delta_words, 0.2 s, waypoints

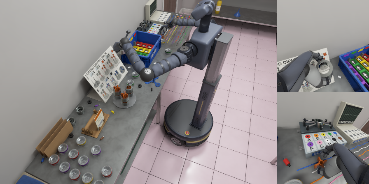R 212 1256 2022, -36 92 -16, -40 0 92, 36, tips 15 23 124, 23 73 125, 6 74 124, -10 40 65, -22 39 59. L -176 994 1391, 22 87 45, 91 -1 -43, 56, tips 16 -12 125, 24 -83 125, 6 -83 125, -10 -43 56, -22 -42 51. Base. Camera 1305, -3 74 67, 100 4 0

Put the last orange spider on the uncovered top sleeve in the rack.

R right 1 down 13 tipaway 0 close 9t500508499i500495500m500495500r500501499l501501499 L up 1 close 15t503468493i498518497m500516497r500500500l500500500 B500500500
